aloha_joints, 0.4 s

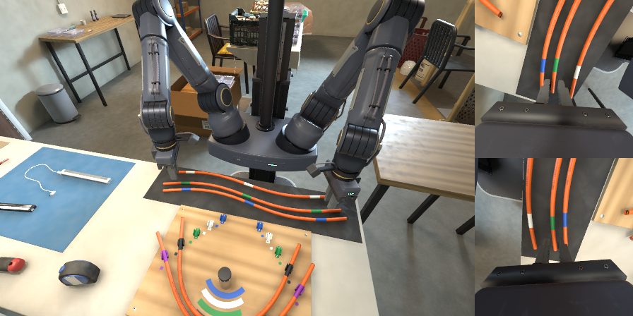R joints 16 15 16 116 -31 53 -86, 385 -252 59, 1 0 -100, 96 27 1, 16. L joints -14 17 -16 115 -21 50 -62, 391 244 58, 0 0 -100, -96 -29 0, 16. Torso joints 398. Base. Camera 833 71 599, -71 -17 -68, -22 97 -1
[-0.237, 0.290, -0.280, 2.006, -0.358, 0.872, -1.075, 0.15, 0.274, 0.266, 0.287, 2.024, -0.540, 0.930, -1.495, 0.15, 0.398, 0.000, 0.000, 0.000]

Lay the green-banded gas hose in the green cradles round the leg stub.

[-0.231, 0.298, -0.282, 2.016, -0.361, 0.854, -1.078, 0.15, 0.278, 0.275, 0.282, 2.031, -0.550, 0.915, -1.495, 0.15, 0.398, 0.000, 0.000, 0.000]
